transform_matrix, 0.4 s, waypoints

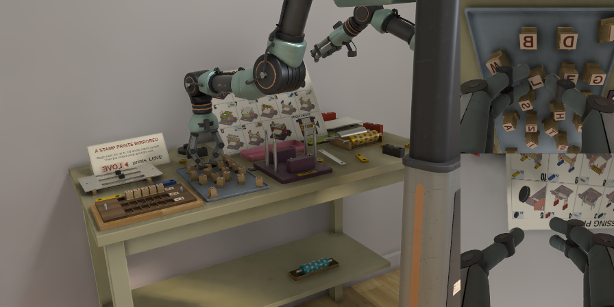R 454 -243 298, 82 -1 -58, 2 100 1, 29, tips 0 -24 146, 12 22 147, -12 22 147. L 485 258 44, 0 0 -100, -35 -94 0, 17, tips 0 18 146, 12 -17 147, -12 -17 147. Base. Camera -606 1045 479, 74 -60 -30, -64 -76 -7
right matrix: -0.578 0.020 0.816 0.454 0.021 1.000 -0.009 -0.243 -0.816 0.012 -0.578 0.298; gripper: 0.029; thumb: 0.000 -0.024 0.146; index: 0.012 0.022 0.147; middle: -0.012 0.022 0.147
left matrix: 0.937 -0.350 0.003 0.485 -0.350 -0.937 -0.002 0.258 0.004 0.001 -1.000 0.044; gripper: 0.017; thumb: 0.000 0.018 0.146; index: 0.012 -0.017 0.147; middle: -0.012 -0.017 0.147
base: 0.000 0.000 0.000

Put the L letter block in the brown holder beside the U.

right matrix: -0.578 0.020 0.816 0.454 0.022 1.000 -0.009 -0.243 -0.816 0.012 -0.578 0.298
left matrix: 0.937 -0.350 -0.004 0.485 -0.350 -0.937 -0.008 0.259 -0.001 0.009 -1.000 0.034; middle: -0.012 -0.016 0.147
